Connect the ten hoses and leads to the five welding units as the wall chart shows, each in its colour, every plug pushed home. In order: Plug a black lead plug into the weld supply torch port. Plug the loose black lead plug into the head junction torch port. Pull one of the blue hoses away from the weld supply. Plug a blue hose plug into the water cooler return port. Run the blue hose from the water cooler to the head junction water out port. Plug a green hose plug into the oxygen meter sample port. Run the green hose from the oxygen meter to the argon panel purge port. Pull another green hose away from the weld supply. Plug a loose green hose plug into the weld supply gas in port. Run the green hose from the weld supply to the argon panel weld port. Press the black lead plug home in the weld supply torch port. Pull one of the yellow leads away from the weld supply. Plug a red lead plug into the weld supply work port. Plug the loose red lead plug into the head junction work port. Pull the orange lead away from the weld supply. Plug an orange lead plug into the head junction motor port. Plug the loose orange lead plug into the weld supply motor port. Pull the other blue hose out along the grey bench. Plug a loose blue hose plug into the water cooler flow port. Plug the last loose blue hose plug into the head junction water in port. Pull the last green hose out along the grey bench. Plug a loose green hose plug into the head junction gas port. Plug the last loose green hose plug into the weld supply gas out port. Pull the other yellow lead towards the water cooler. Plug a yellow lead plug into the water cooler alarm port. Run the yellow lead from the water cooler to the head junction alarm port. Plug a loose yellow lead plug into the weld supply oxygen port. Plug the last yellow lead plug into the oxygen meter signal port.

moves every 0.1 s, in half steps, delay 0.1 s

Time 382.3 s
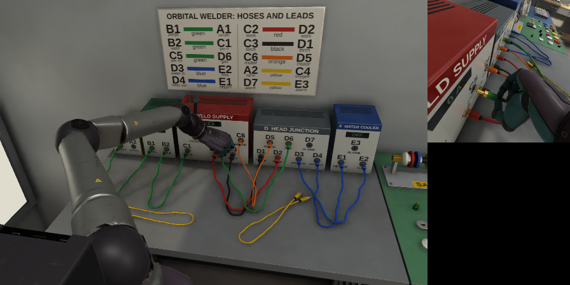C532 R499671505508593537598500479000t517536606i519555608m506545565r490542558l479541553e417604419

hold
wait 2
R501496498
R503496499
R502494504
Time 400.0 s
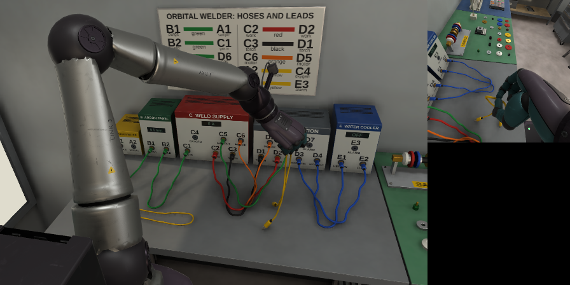C532 R545628438508590543586515451000t517539607i519551609m507545562r490543556l478542550e448541385

R597576432496504495500
R598584430496504495500
R598588430497504493500
R597590429497504493500
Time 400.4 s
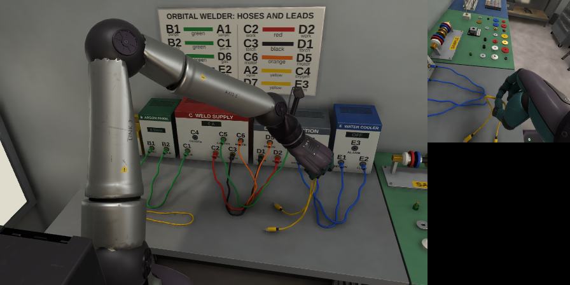C532 R561640428511591541585512449000t517539607i519551609m507545562r490543556l478542550e460545391

R597592429497504493500
R594594433496504492500
R589596437
R581600443496502492500
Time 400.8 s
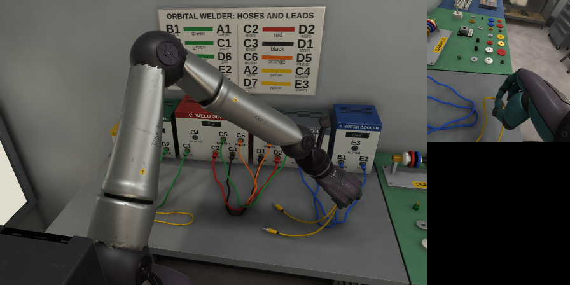C532 R577655417515591539585509447000t517539607i519551609m507545562r490543556l478542550e476552397

R573602447496504492500i503487490
R566606450496504492500
R563606455497504493500
R555604460497504493500
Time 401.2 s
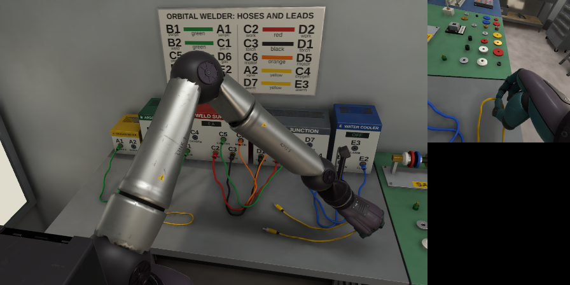C532 R590671408519591536584504446000t517539607i519551609m507545562r490543556l478542550e491563400

R545600465
R531586475498502496500
R517570485
R508544491t502512493i503488492
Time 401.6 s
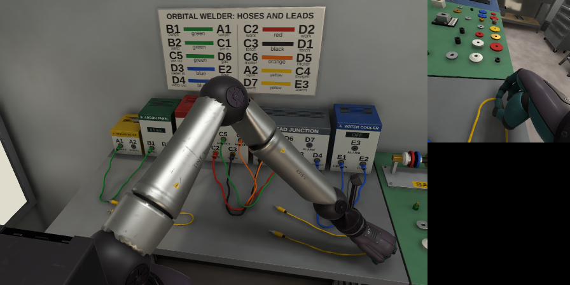C532 R598688403522591534583501444000t517539607i519552609m507545562r490543556l478542550e502577403

Rt501508495i502492494
Rt501507496i502493495
hold
hold
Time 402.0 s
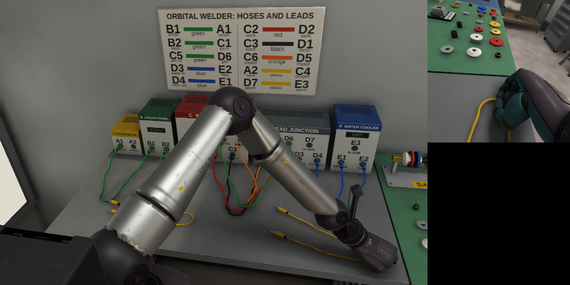C532 R599693402522591534583500444000t518539607i520552609m507545562r490543556l478542550e505582404

hold
Rt498506496i497495496m500500501l501500501
Rt498499498i496501498m500499505r500498503l501499503
Rt499492499i497510499m499498510r500499505l501498507
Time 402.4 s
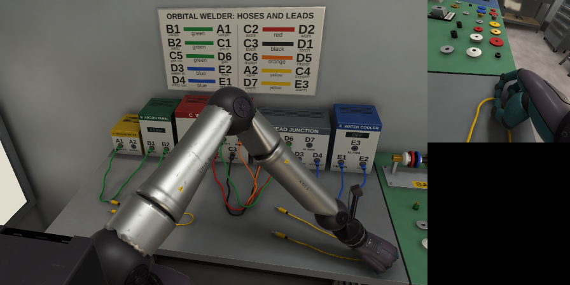C532 R599693402522591534583500444000t519539607i522551609m507545563r490543556l478542551e505582404

Rt500490501i498514499m499500508r500499506l500498504
Rt500491502i498512501m500500506r500499504
Rt499496500m500500503r500500502l500500502
Rt500499499r500500502
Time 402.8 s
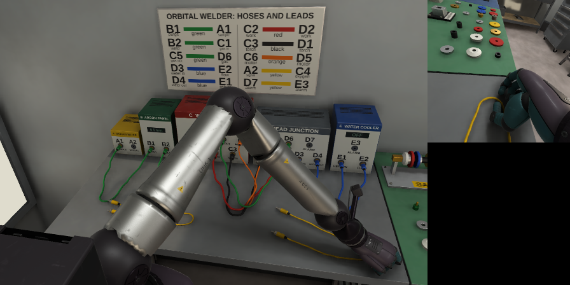C532 R599693402522591534583500444010t518529607i518564607m506544572r490541562l478540556e505582404

Rr500500502
R498488499r500500502l501500502
R498470499
R498446499r500499501
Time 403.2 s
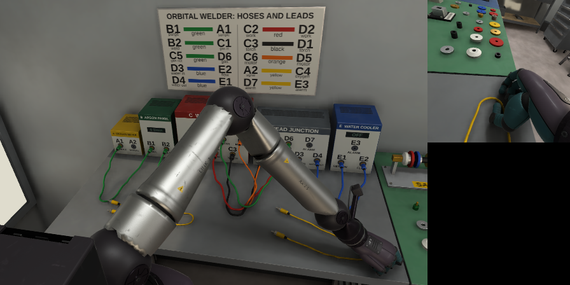C532 R599693402522591534583500444011t518528606i518566608m506544574r490541565l478540559e504581404

R498424499
R498416499
R497424498
R498442499
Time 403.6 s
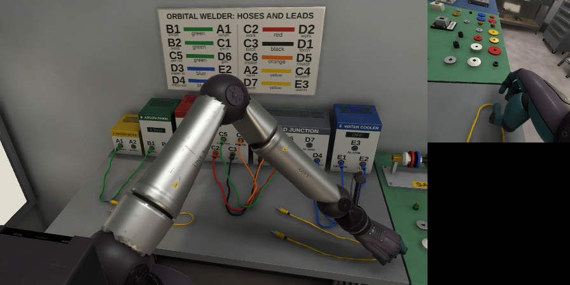C532 R599682402522591534583500444011t518528606i518566608m506544574r490540566l479540559e502574402

R498466499
hold
hold
hold
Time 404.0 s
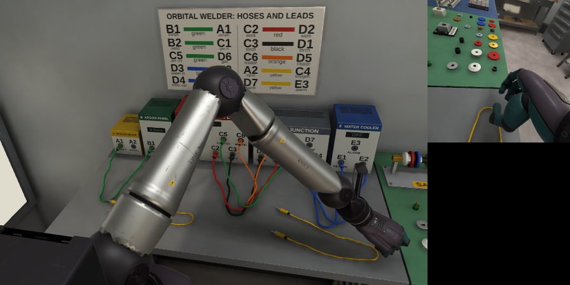C532 R599676402522591534583500444011t518528606i518566608m506544574r490540566l479540559e499569400

hold
R498476496
R500456488
R510458456
R520474422
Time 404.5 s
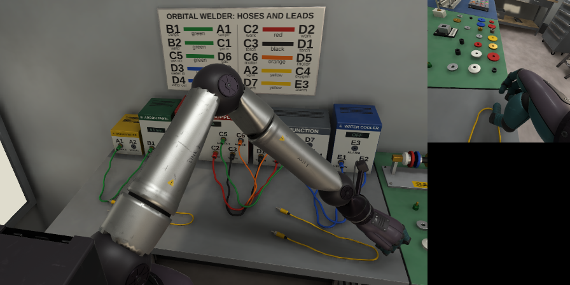C532 R599673401522591534583500444011t518528606i518566608m506544574r490540566l479540559e498567399

R523492410
R521500421
R512504448
R506502473
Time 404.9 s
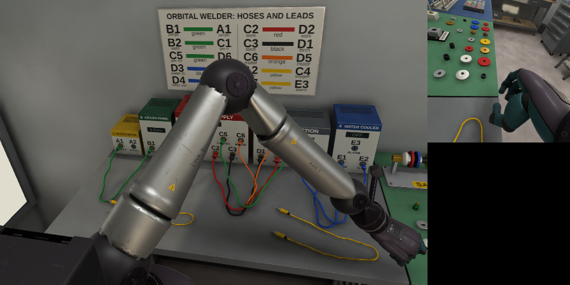C532 R603671389522591534583500444011t518528606i518566608m506544574r490540566l479540559e504562389

R500500488
hold
hold
hold
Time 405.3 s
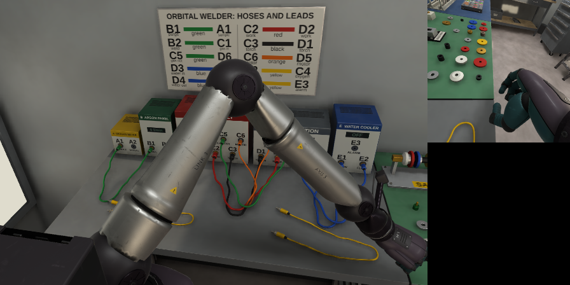C532 R603671386522591534583500444011t518528606i518566608m506544574r490540566l479540559e506562387

B503497500
B511487500
B521475499
B528466499
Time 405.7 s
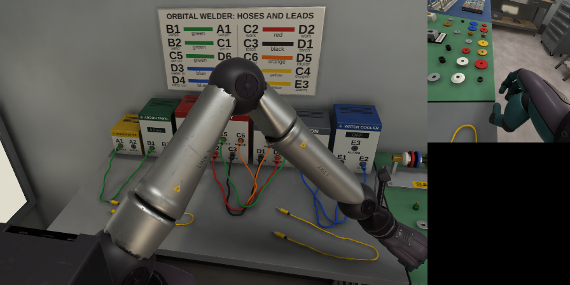C532 R607670388523591534583500444011t518528606i518566608m506544574r490540566l479540559e509562388

B529465499
B524472500
B514485500
hold
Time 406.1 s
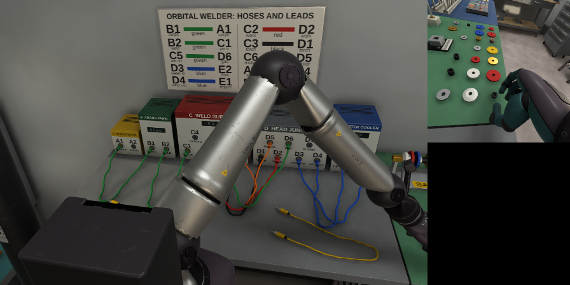C532 R624672397522592534583501444011t518528606i518566608m506544574r490540566l479540559e525562397

hold
hold
hold
hold
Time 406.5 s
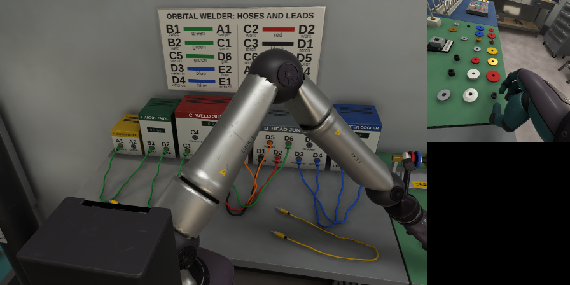C532 R623671396522591534583500444011t518528606i518566608m506544574r490540566l479540559e526562397

hold
hold
R478478505499488502500i500499499
R453460513498474506500t500503499i500497498m500500499
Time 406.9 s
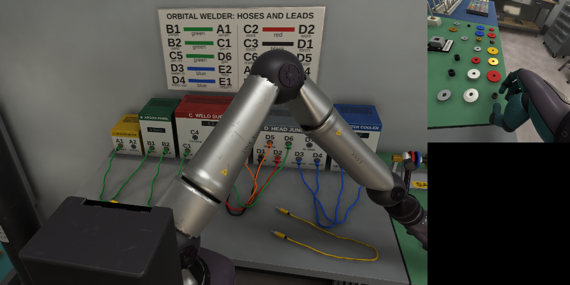C532 R623671397522591534583500444011t518528606i518566608m506544574r490540566l479540559e526562397

R416448529497452512500t500501500i500499500m500500501
R387450545493432517500t500503499i500498499m500500499
R367462564491412518500t500505499i501495499m500500497r500500497l500500498
R359474577490400515500t500499501i500500501m500500501r500500501l500499500
